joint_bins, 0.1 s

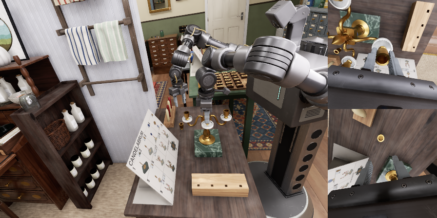R joints 124 29 -126 104 -65 25 50, 524 -253 224, -2 1 -100, -93 -36 2, 49. L joints 124 9 -106 104 -70 31 161, 468 54 289, -1 -3 -100, 41 91 -3, 28. Torso joints 658. Base. Camera 718 703 780, -8 -86 -51, -97 18 -15

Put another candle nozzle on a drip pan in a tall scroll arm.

128 128 128 128 128 128 128 113 127 128 128 129 128 127 129 39 128 128 128 128
